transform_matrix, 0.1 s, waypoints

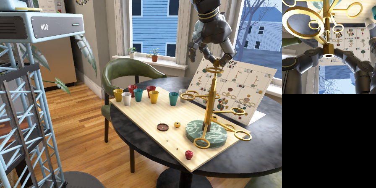R 729 129 353, 37 40 -84, -65 76 8, 17, tips 0 -23 175, 30 94 176, 0 18 177, -30 95 176. Base. Camera 531 -562 513, -11 91 -41, 99 12 -1
matrix: -0.666 -0.649 0.368 0.729 -0.517 0.757 0.399 0.129 -0.538 0.075 -0.840 0.353; gripper: 0.017; thumb: 0.000 -0.023 0.175; index: 0.030 0.094 0.176; middle: 0.000 0.018 0.177; ring: -0.030 0.095 0.176
base: 0.000 0.000 0.000

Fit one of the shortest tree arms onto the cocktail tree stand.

matrix: -0.667 -0.648 0.368 0.729 -0.517 0.758 0.398 0.129 -0.537 0.075 -0.840 0.343; gripper: 0.003; thumb: 0.000 -0.004 0.167; middle: 0.000 -0.010 0.163
